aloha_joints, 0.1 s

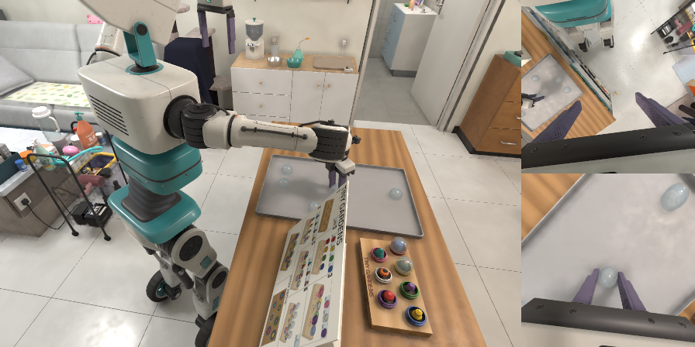R joints 89 65 -115 86 -96 59 50, 489 -451 19, 12 -6 -99, -43 -90 0, 44. L joints 143 16 -114 73 140 -101 51, 432 89 468, 0 0 -100, 0 100 0, 128. Torso joints 393. Base. Camera -345 -760 781, 60 50 -63, 64 -77 0
[2.500, 0.275, -1.985, 1.275, 2.440, -1.757, 0.891, 1.00, 1.550, 1.131, -2.004, 1.504, -1.669, 1.029, 0.875, 0.34, 0.393, 0.000, 0.000, 0.000]

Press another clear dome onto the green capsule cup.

[2.501, 0.275, -1.985, 1.276, 2.440, -1.756, 0.892, 1.00, 1.588, 1.154, -1.987, 1.534, -1.666, 1.081, 0.872, 0.27, 0.393, 0.000, 0.000, 0.000]
